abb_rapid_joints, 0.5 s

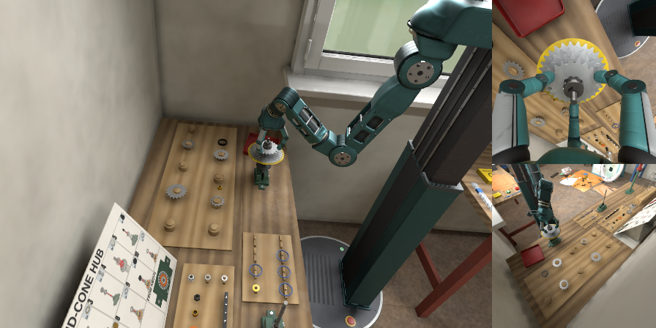R joints 7 11 119 -31 -103 -142, 430 -98 183, -2 1 -100, -50 87 2, 70, tips 0 -43 153, 39 22 153, -36 21 153. Torso joints 728. Base. Camera 468 869 914, 3 -75 -66, -99 -13 11
MoveAbsJ [7.0,10.7,119.3,-31.4,-102.5,-141.6], vmax, fine, tool0;
g_MoveTo 70.1;
Set_thumb [0.0,-43.4,152.5];
Set_index [38.5,22.3,152.7];
Set_middle [-36.5,21.1,152.6];
Set_torso [727.8];
Set_base [0.0,0.0,0.0];

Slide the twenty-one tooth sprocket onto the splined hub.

MoveAbsJ [6.9,9.7,117.8,-31.2,-100.4,-140.2], vmax, fine, tool0;
g_MoveTo 55.0;
Set_thumb [0.0,-27.6,148.7];
Set_index [19.3,11.1,146.9];
Set_middle [-18.4,11.0,147.0];
Set_base [0.2,0.0,0.0];
